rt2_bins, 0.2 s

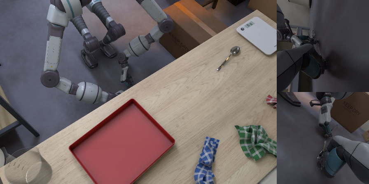R 546 -107 18, 0 -3 -100, -26 97 -3, 0, tips 30 55 100, 28 49 148, 8 54 93. L 477 63 28, 64 35 -68, -45 89 4, 0, tips 16 -52 150, 33 -56 153, 5 -68 156. Base. Camera 1401 -523 1790, -41 29 -87, 58 82 0

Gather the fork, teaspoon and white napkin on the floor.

0 128 128 128 128 128 128 255 128 128 128 128 127 128 128 128 128 127 129 128 128 128 128 255 128 128 128 128 128 128 128 128 128 128 128 128
